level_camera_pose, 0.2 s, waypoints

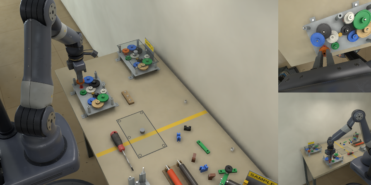R -289 994 1122, -1 100 -1, 44 0 -90, 13. Base. Camera 1907, 0 70 72, 100 1 0
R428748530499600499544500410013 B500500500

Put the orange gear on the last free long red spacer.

R428750530499600499544500410000
